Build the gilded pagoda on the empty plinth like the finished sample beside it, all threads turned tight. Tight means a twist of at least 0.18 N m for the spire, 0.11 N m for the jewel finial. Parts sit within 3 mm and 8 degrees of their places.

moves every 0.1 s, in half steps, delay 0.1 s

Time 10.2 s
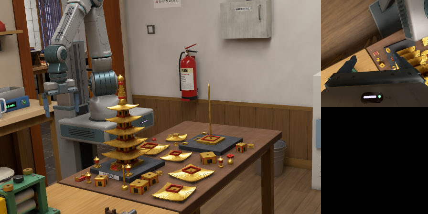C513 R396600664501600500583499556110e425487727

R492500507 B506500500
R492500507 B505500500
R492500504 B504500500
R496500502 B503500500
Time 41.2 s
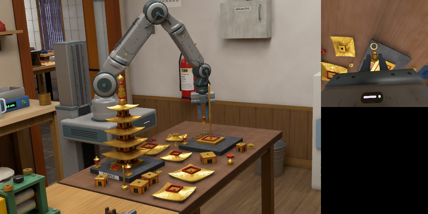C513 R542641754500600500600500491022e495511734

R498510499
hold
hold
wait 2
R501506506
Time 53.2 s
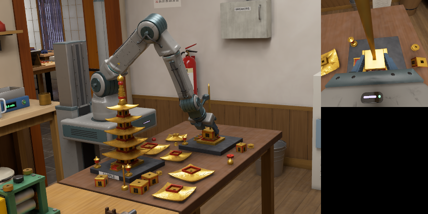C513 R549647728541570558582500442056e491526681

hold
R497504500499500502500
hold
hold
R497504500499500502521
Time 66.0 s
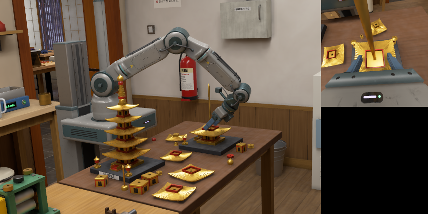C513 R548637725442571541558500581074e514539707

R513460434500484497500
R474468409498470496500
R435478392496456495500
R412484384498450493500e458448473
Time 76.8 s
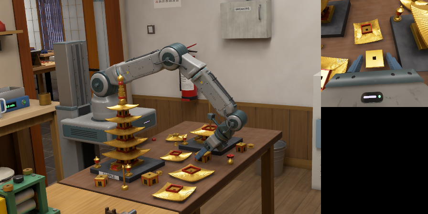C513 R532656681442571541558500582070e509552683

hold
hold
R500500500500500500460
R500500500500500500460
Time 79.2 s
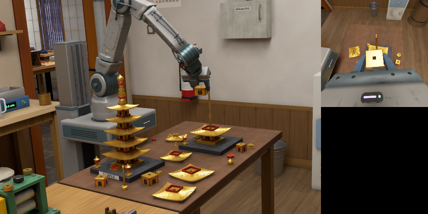C513 R539587714532571562589500454049e458493712

R506454522503530500500
R503480510501514498500
R500492503
hold
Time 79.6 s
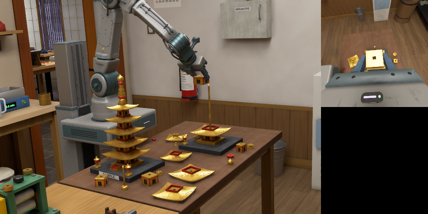C513 R539581717541571558582500442049e451490718

R500500500500500500500
R502500501
R507500510
R517500521
R529502538
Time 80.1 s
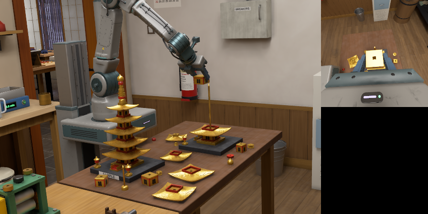C513 R540581718541571558581500442049e452490718

R538502549
R535504547
R526506532500502500500
R513508515
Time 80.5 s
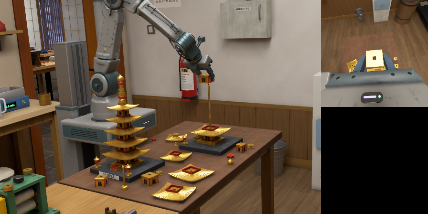C513 R547582727541571558582500442049e455491719

R504512505
R499526502
R498544499
R500574500
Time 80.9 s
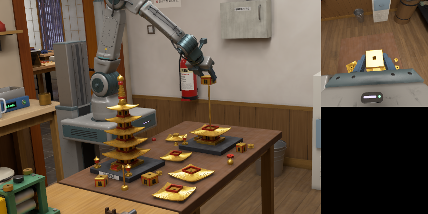C513 R548586728541571557581500441049e458492717

R500600500
R498616499
R497618500
R498616499
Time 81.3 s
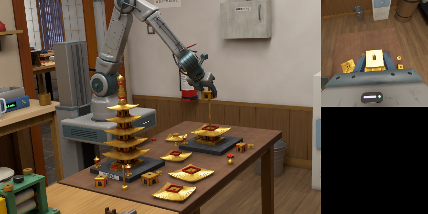C513 R548607728542570558581500441049e471498708

R498614499499498502500
R497604500
R499590502
R497562500
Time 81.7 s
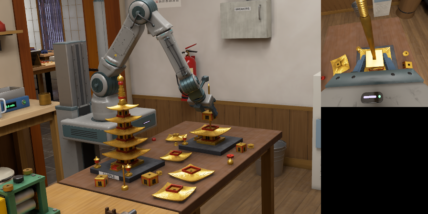C513 R548629728541571557581500442049e485511697

R497538500
R497514500
hold
hold
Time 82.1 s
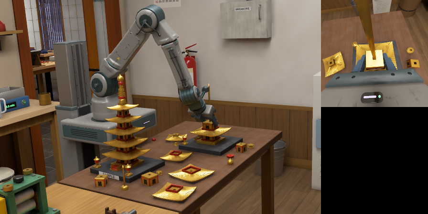C513 R548636728541571558581500442049e488514694

R499502502500500500521
hold
hold
hold
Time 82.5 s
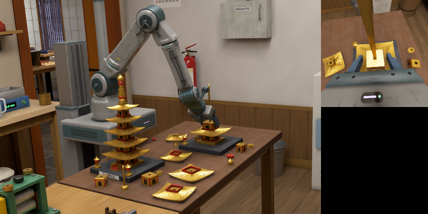C513 R548637728541571558581500442070e488515694

hold
hold
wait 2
R491488488
R482476474
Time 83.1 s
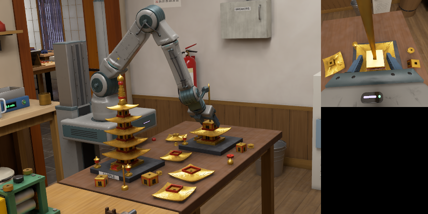C513 R548636728541571558581500442070e487514694

R470466454500496500500
R465468438500488500500
R466486413500470500500
R468508394500454500500
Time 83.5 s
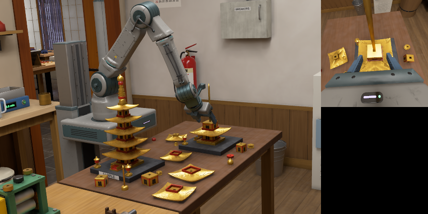C513 R542630718538571560585500447070e482510692

R467524382502442501500
R464528379502438501500
R464528376499438502500
R466526378499438502497
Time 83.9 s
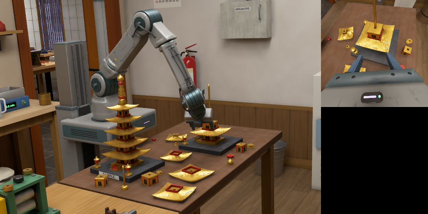C513 R535634694511570570599500484070e488523681

R467526376500438500497
R465528375500436500500
R465528372500436500500
R467528376500436500500
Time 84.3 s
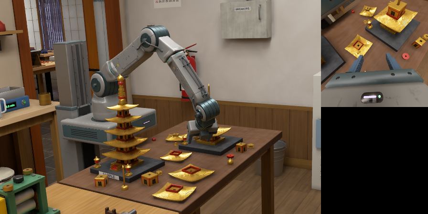C513 R527640667480571568596500529067e493540671

R469526383500440500500
R474522396500446500500
R480516421500460500500
R487512447500472497500
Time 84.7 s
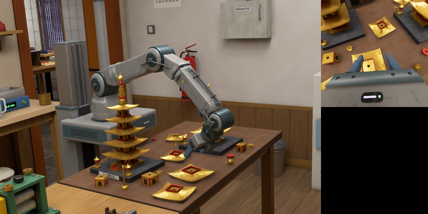C513 R521644644455570555577500563067e496557665

R495508474500486497500
hold
hold
hold
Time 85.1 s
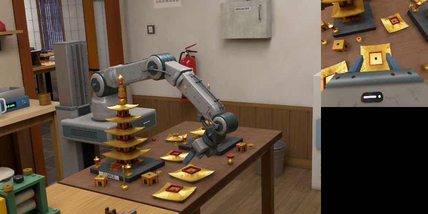C513 R520646639451571551571500570067e497559664

hold
hold
hold
R502500501
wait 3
R493518510
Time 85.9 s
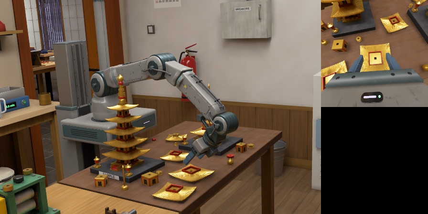C513 R520646639451571551572500570067e497559665

R488538519
R488548519
R493544510
R496530505
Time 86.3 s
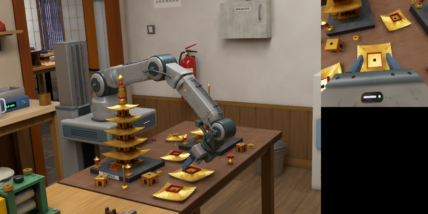C513 R518654642451571551572500570067e497561664

R499512502
hold
R500498500500500500491
hold
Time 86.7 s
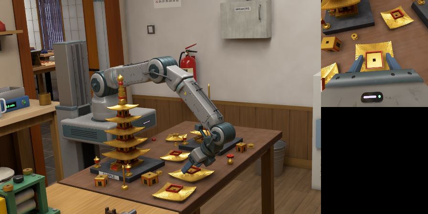C513 R518656643451571551572500570061e498562664

hold
hold
R500500500500500500460
R500500500500500500460
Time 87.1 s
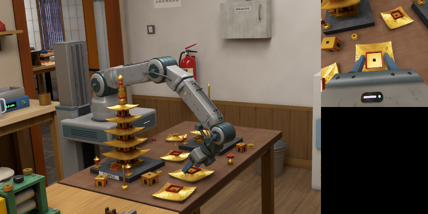C513 R518656643451571551572500570051e498562664

R500500500500500500490
R500500500500500500490
R500500500500500500490
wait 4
R500482500
R502458507500502500500
R511428529500512500500
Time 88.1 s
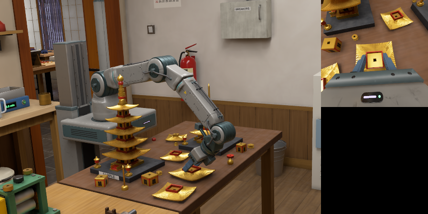C513 R518652643451571551572500570051e497559665

R519410555500526500500
R526398578500536500500
R529396590500542500500
R532396596500544500500
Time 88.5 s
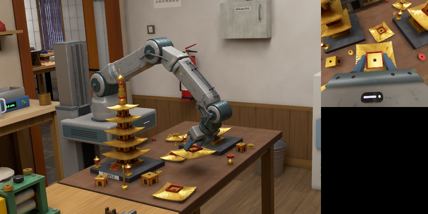C513 R523633657464571560586500552051e493539672

R534394594502546501500
R534394594502546501500
R534396597503546500500
R534396597501546498500
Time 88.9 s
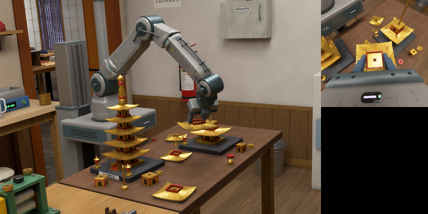C513 R530611677484571569598500522051e485518684

R534396594500546500500
R534396594500544500500
R535402595501546498500
R538414602501550498500
